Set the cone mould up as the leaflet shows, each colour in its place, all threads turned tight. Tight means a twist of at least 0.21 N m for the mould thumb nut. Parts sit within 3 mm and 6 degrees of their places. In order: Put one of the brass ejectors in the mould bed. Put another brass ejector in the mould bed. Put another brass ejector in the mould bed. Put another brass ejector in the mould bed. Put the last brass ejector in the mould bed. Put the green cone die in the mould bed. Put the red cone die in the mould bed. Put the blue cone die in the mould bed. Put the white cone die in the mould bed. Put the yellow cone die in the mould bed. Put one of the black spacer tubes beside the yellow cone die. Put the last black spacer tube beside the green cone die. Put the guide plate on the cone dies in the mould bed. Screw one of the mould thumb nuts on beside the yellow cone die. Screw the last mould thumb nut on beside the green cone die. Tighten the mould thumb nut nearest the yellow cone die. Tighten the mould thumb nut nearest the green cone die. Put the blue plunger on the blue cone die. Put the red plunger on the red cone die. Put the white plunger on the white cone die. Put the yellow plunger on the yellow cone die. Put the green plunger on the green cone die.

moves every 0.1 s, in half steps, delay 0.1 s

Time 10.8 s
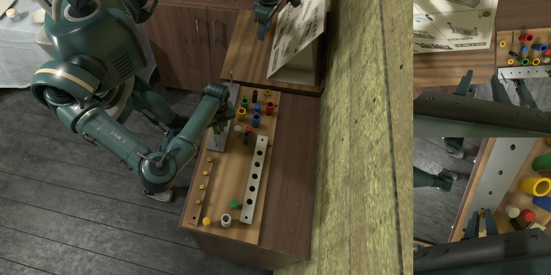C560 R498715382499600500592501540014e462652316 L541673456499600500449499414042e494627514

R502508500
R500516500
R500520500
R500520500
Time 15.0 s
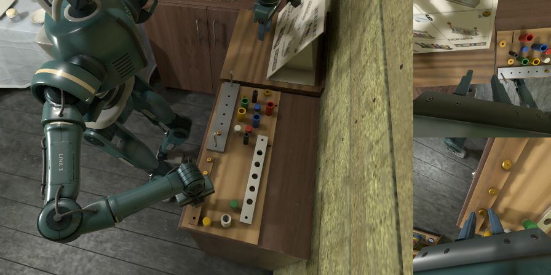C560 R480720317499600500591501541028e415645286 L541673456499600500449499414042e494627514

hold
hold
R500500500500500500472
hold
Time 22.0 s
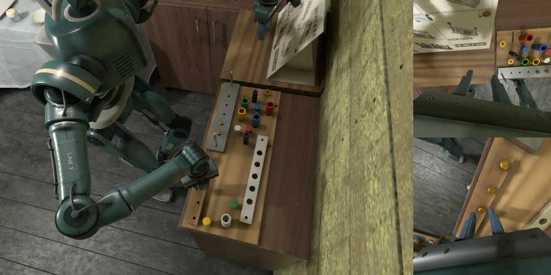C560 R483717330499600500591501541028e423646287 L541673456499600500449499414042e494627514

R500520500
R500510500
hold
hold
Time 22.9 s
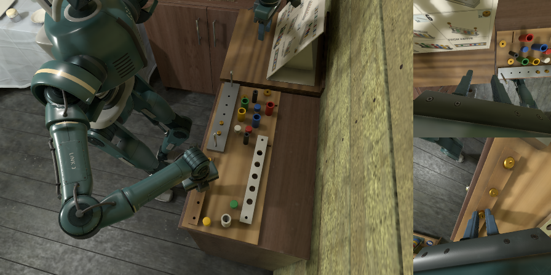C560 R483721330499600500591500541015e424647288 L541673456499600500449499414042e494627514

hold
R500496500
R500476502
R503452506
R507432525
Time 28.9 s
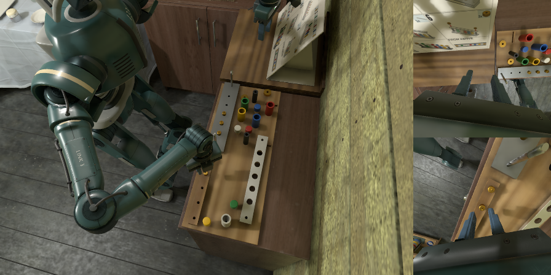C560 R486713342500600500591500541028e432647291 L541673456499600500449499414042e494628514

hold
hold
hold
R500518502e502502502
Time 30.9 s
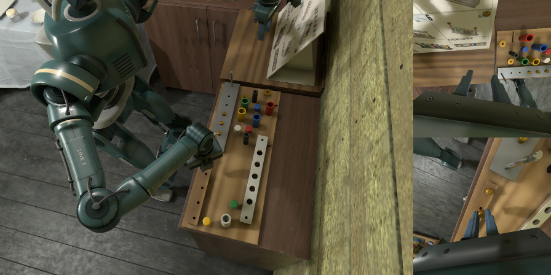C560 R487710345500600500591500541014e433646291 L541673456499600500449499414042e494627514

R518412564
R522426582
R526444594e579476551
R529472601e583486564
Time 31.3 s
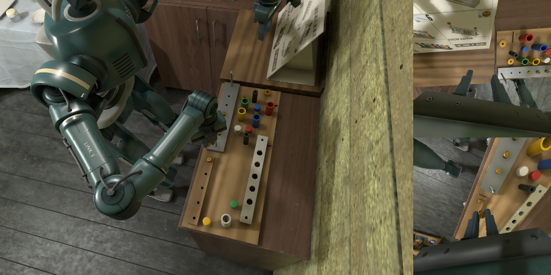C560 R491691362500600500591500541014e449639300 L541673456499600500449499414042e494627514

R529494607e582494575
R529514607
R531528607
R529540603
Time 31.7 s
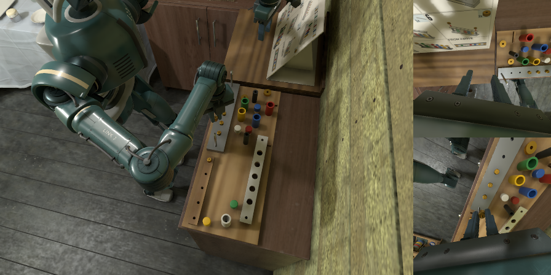C560 R497692382499600500591501541014e462639312 L541673456499600500449499414042e494628513

R529546601
R528552597
R526560594
R522562578
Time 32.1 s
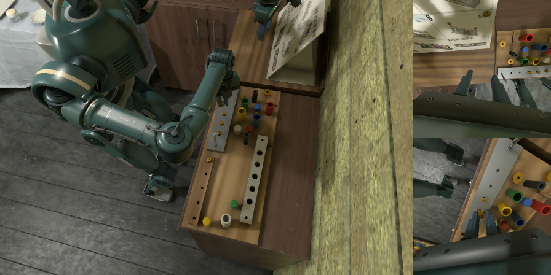C560 R503704406499600500591501541014e475646337 L541673456499600500449499414042e494628513

R518560560
R510550533
R505536511
R502520500
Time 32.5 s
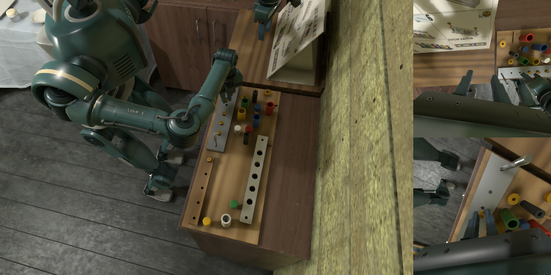C560 R506714415500600500591500541014e476650345 L541673456499600500449499414042e494628513

hold
hold
hold
R500512498
R500524498
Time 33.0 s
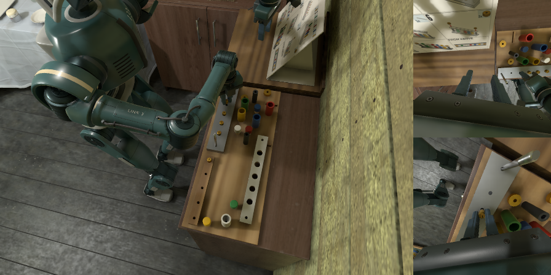C560 R506715415500600500591500541014e476652346 L541673456499600500449499414042e494628513

R500524500
R500518500
hold
hold
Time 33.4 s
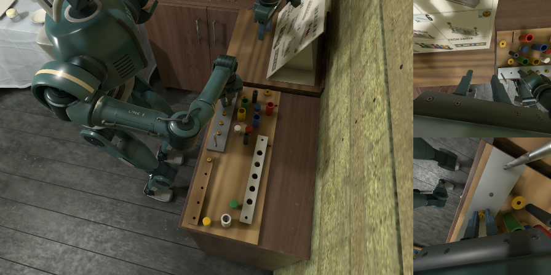C560 R506720414500600500591500541014e476654346 L541673456499600500449499414042e494628513

R500500500
hold
R500500500500500500510
hold
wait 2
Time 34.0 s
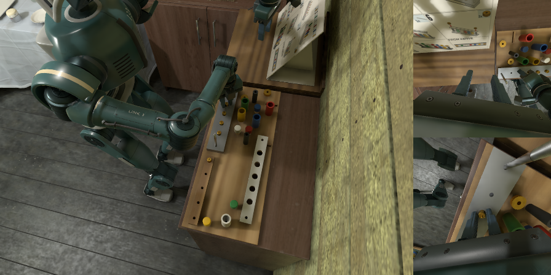C560 R506720415500600500591500541024e476654346 L541673456499600500449499414042e494628514

R500496500
R500476500
R500454496500500500504
R496440482
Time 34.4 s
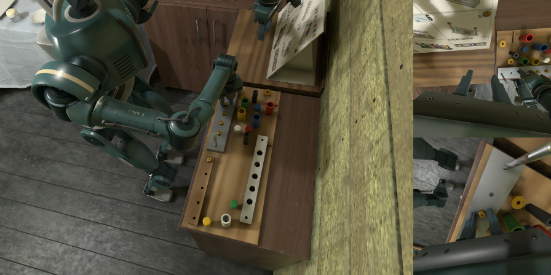C560 R506717414500600500591500541024e476652345 L541673456499600500449499414042e494628513

R490434465
R485432445
R479432430
R475438414
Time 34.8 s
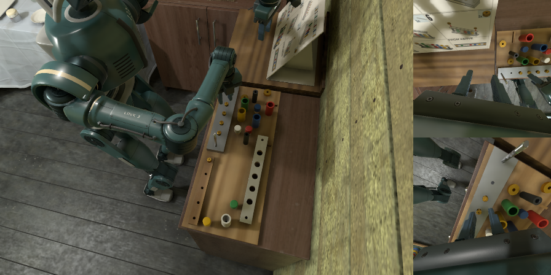C560 R503703406500600500591500541028e474644333 L541673456499600500449499414042e494628514

R472446407
R472456401
R471466397
R471480395
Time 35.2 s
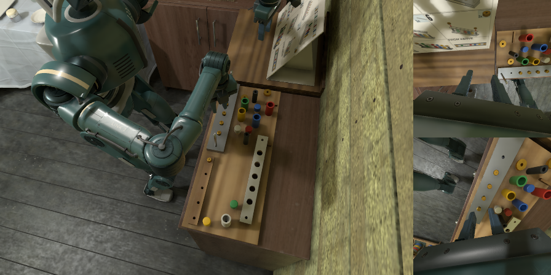C560 R498692386500600500591500541028e464639315 L541673456499600500449499414042e494628514

R471496399
R473514409
R476532420
R482556434
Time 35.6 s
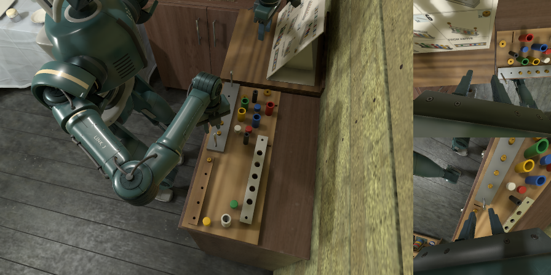C560 R492691367500600500591500541028e453639303 L541673456499600500449499414042e494628514

R486572449
R492580467
R496576480
R499560492
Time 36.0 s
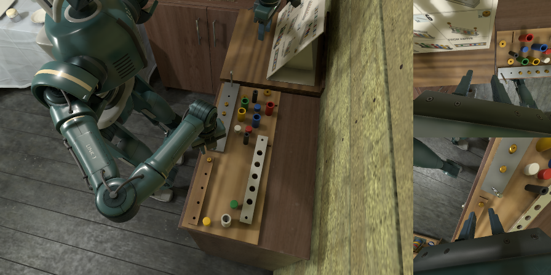C560 R489705356500600500591500541028e443645296 L541673456499600500449499414042e494628514

R500538498
R500518500
R500506500
hold
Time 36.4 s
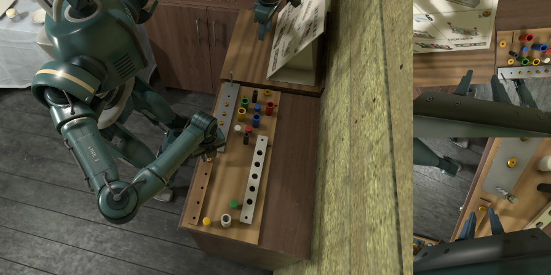C560 R489714355500600500591500541028e442649296 L541673456499600500449499414042e494628514

hold
R500520500
R500536502
R500536502
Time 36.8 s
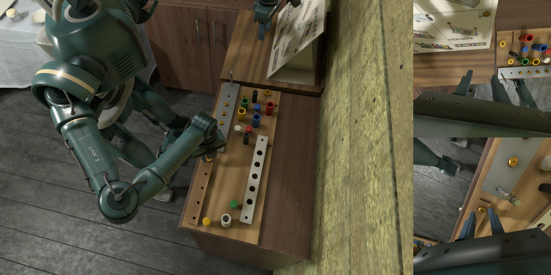C560 R489718355500600500591500541028e442651297 L541673456499600500449499414042e494628513

R502522500
R500510500
hold
hold
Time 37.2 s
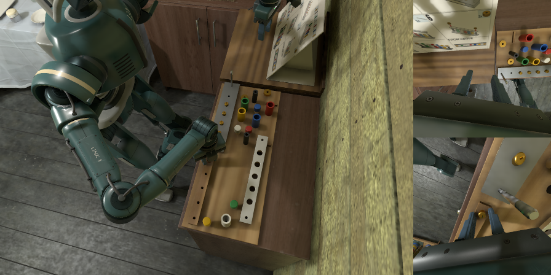C560 R489721355500600500591500541028e442652297 L541673456499600500449499414042e494628513

R500500500500500500472
hold
hold
hold
hold
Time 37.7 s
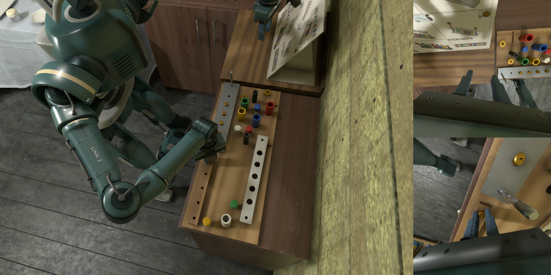C560 R489721355500600500591500541014e442652297 L541673456499600500449499414042e494628513

hold
R500496500
R500476500
R500452500
R500426504e503464496
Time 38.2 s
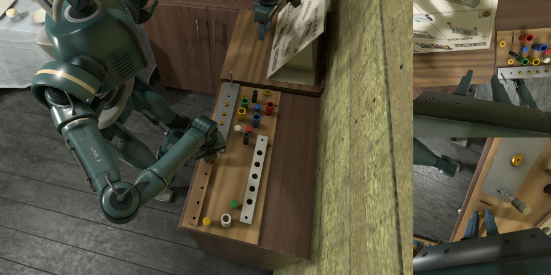C560 R489716355500600500591500541014e442650297 L541673456499600500449499414042e494628513

R501410510e510456499
R507400521
R508404535
R515416553
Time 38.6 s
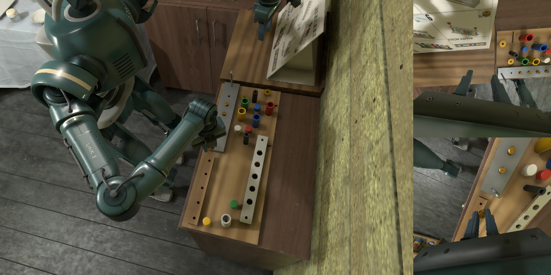C560 R490696359500600500591500541014e446641298 L541673456499600500449499414042e494627514

R519438570
R525462588
R528484597
R529504605
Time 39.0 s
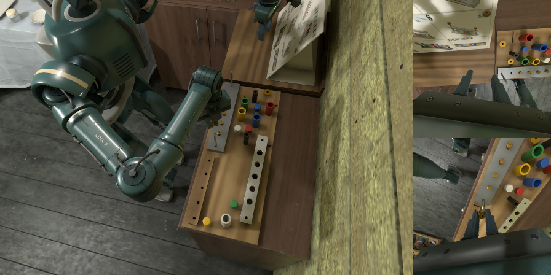C560 R494687374499600500591501541014e456638306 L541673456499600500449499414042e494627513

R529518607
R529530605
R529538603
R529548601
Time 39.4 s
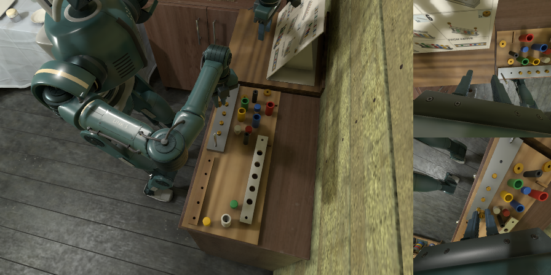C560 R500692397499600500591501541014e470639325 L541673456499600500449499414042e494627513

R528554595
R527558589
R524562582
R518562566
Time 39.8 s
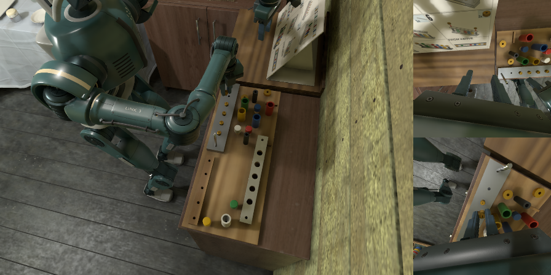C560 R506703417499600500591501541014e477645345 L541673456499600500449499414042e494627513

R514556549
R509544525
R503534508
R502518498
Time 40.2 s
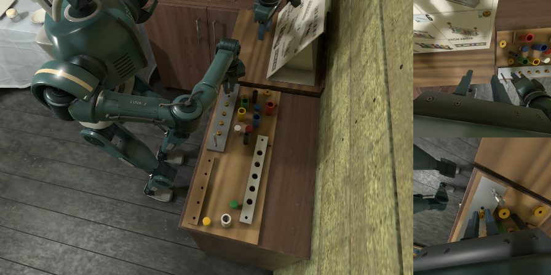C560 R508714426500600500591500541014e478651357 L541673456499600500449499414042e494627513

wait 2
R500500500
R500502500
R500514500
R500524500
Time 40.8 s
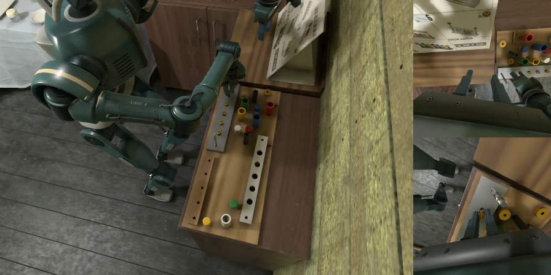C560 R509715425500600500591500541014e478652357 L541673456499600500449499414042e494627514

R500524500
R500516500
R500508500
R500504500
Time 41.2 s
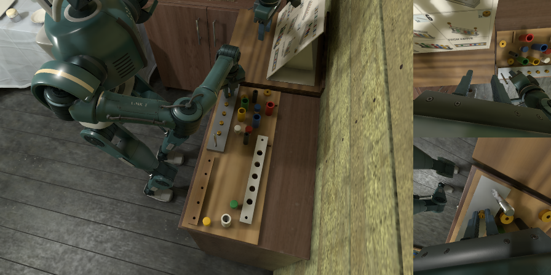C560 R509720425500600500591500541014e477654358 L541673456499600500449499414042e494627514

hold
hold
R500500500500500500511
hold
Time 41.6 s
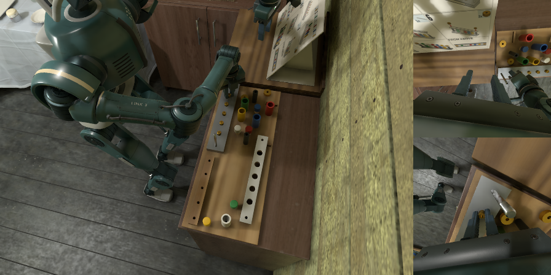C560 R509720425500600500591500541014e477654358 L541673456499600500449499414042e494627514

hold
hold
R500492500
R500478500
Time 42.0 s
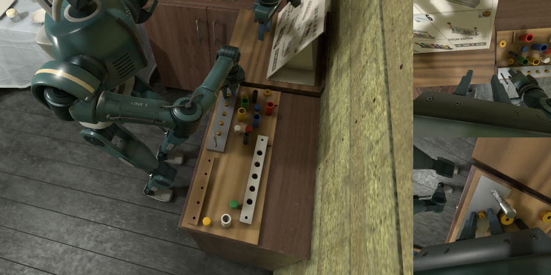C560 R509720425500600500591500541025e477654358 L541673456499600500449499414042e494627514

R502464498
R503458496
R518456484500500500517
R536458465
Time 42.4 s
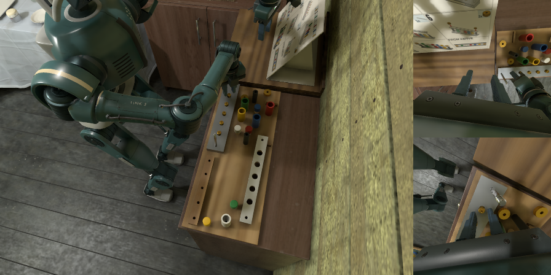C560 R509714425500600500591500541025e478651357 L541673456499600500449499414042e494627514

R553464453
R560474446
R551484453
R533496470
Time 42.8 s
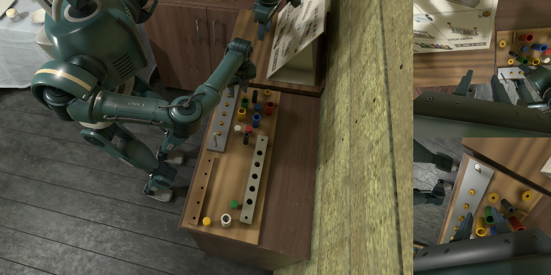C560 R519706416500600500591500541042e478646353 L541673456499600500449499414042e494627514

R516508486
R507520495
R502520500
hold
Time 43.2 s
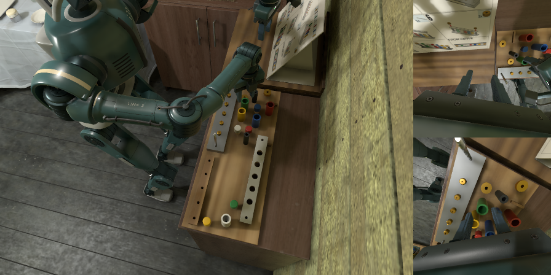C560 R524707412500600500591500541042e478646352 L541673456499600500449499414042e494627514

R498502500
hold
hold
R500520500
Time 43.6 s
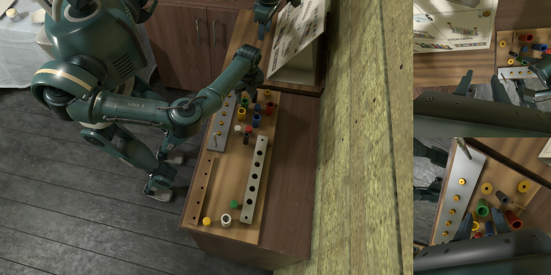C560 R523709412500600500591500541042e478647352 L541673456499600500449499414042e494627514

R500536500
R500534502
R500520500
R500510500
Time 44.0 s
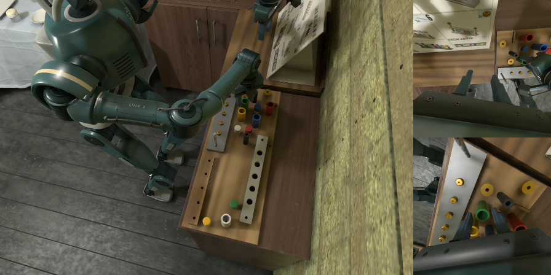C560 R523714412500600500591500541042e478650353 L541673456499600500449499414042e494627514

R500504500
hold
R500500500500500500460
R500498500500500500460
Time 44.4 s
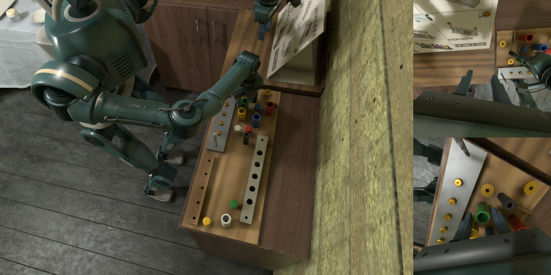C560 R523715412500600500591500541042e478650353 L541673456499600500449499414042e494627514

R500498500500500500462
R500500500
R500498500
R500482500
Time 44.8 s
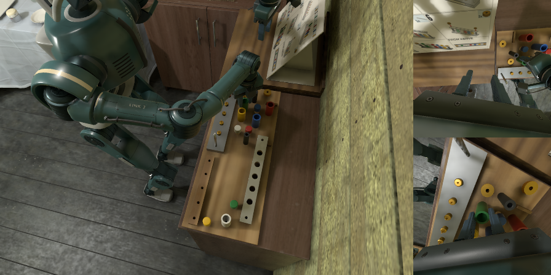C560 R523715412500600500591500541029e478650353 L541673456499600500449499414042e494627514

R497462504500502500500
R480450519500506500500
R462450533500508500500
R451456544500512500500
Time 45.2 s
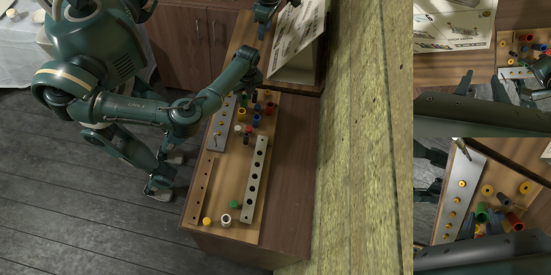C560 R521707415500600500592500538029e478646352 L541673456499600500449499414042e494627514

R446468549500514502500
R451488544500512502500
R462506533500508500500
R478522519500506500500
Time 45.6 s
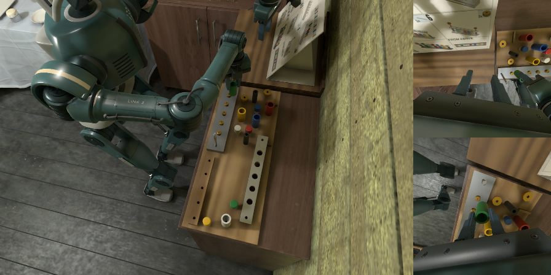C560 R510702424500600500595500530029e479645355 L541673456499600500449499414042e494627514

R493526507
R500518500
hold
hold
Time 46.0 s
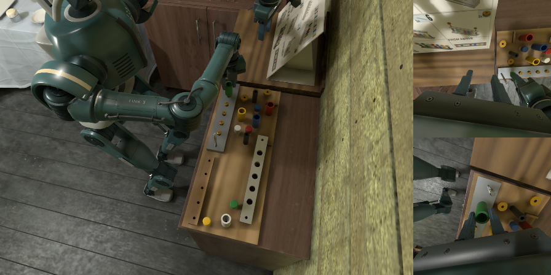C560 R508706425500600500596500528029e479647356 L541673456499600500449499414042e494627514

hold
R500504500
R500508500500498502500
R500514500
R500518502
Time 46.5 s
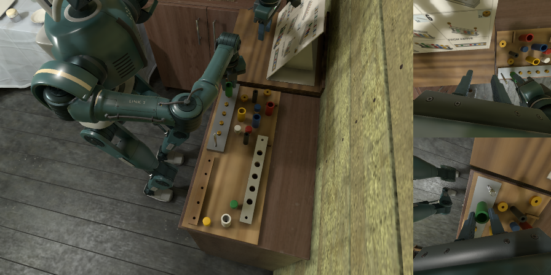C560 R508707425499600500596501529029e478648356 L541673456499600500449499414042e494627514

R502518500
R500514500
R500508500
hold
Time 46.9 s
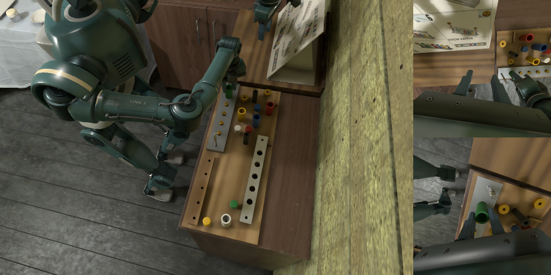C560 R508711425499600500596501529029e478649357 L541673456499600500449499414042e494627514

hold
R500502500500500500510
hold
R500500500
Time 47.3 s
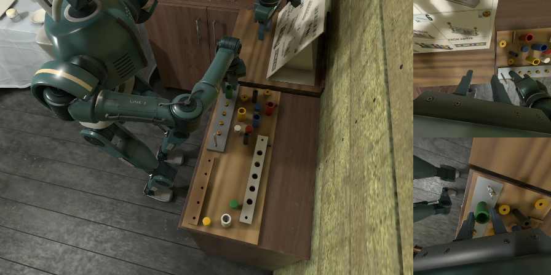C560 R508711425499600500596501529038e478649357 L541673456499600500449499414042e494627514

hold
R500486500
R500464500
R499448490500502500503 L501506488500496500500
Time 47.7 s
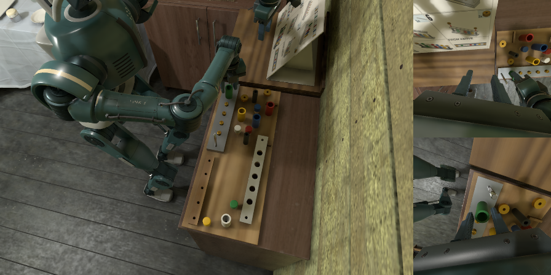C560 R508709425499600500596501529039e478649357 L541673456499600500449499414042e494627514

R499444472500504500500 L504518465500488500500
R498450450500506500500 L507532441500480500500
R497458428500506500500 L510542422500476500500
R495466410500508500500 L511548410500472500500
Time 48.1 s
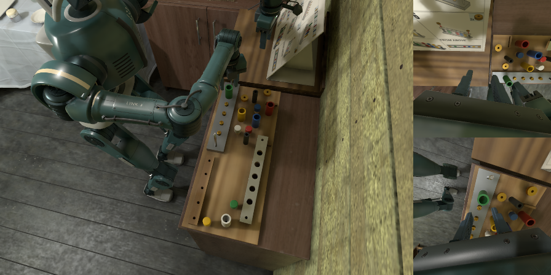C560 R508698418499600500597501526042e478643350 L542678447499600500459499409042e497629509

R496474400500510500500 L510552404500470500500
R495480392498510500500 L510556402500468500500
R494486388498510500500 L512558402500468498500
R494490388500510500500 L511558406500470498500
